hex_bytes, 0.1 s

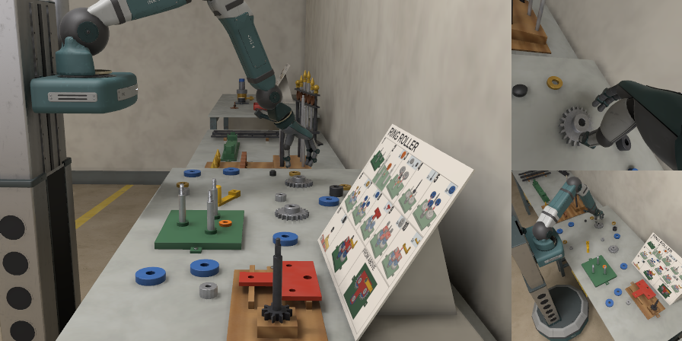R 134 365 1643, -1 100 0, 91 1 42, 56, tips 15 11 124, 24 82 126, 6 82 126. Base. Camera 437, 0 23 97, 100 -1 0

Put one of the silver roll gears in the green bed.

806804800800800800697800800800800800800800800800800800800
